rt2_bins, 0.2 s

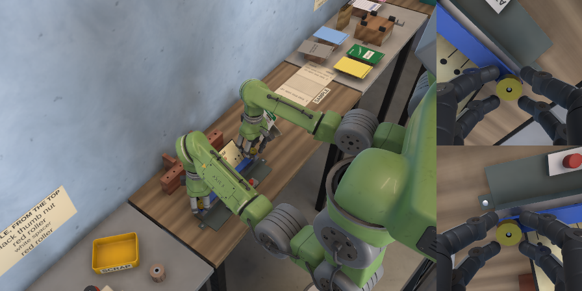R 533 -128 73, 0 0 -100, 17 98 0, 21, tips 19 -18 146, 18 19 146, -18 18 146, -18 -18 147. L 531 141 72, 0 0 -100, -69 72 0, 21, tips 18 18 146, 18 -18 147, -18 -18 146, -18 18 146. Base. Camera 20 602 1078, 46 -50 -74, -77 -64 -5

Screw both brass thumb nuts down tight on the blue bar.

0 128 128 128 128 128 218 213 128 128 128 128 128 128 128 128 128 128 128 128 127 129 128 128 128 217 214 128 128 128 128 128 128 128 128 128 128 128 128 128 128 128
